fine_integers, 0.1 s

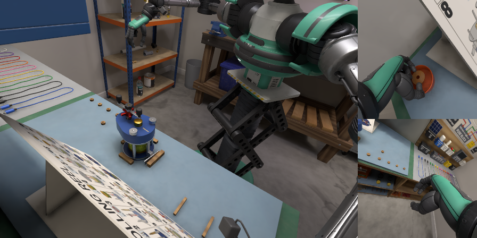R 469 -392 242, 2 0 -100, 97 25 2, 30, tips 14 25 125, 24 69 126, 6 69 125, -10 40 66, -21 39 60. L 551 587 41, 2 -9 -100, -97 -26 1, 20, tips 17 -22 107, 17 -71 108, 6 -43 69, -10 -41 62, -22 -40 56. Base. Camera 645 573 525, -35 -72 -60, -93 35 12
46936,-39189,24164,19147,24672,242,2973,1445,2462,12460,2415,6931,12585,600,6941,12508,-1001,4048,6556,-2107,3870,6003,55065,58671,4074,24409,-18800,1019,2035,1651,-2190,10673,1669,-7107,10787,616,-4342,6938,-981,-4087,6187,-2167,-3992,5627,0,0,0

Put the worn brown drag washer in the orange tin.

46916,-39185,24179,19149,24672,246,2939,1438,2504,12439,2411,6926,12587,597,6969,12553,-1006,4058,6568,-2074,3862,5994,55078,58675,3240,24431,-18806,1005,1704,1641,-2424,10564,1666,-6931,10780,614,-4349,6996,-985,-4097,6166,-2143,-3994,5628,1,-3,0
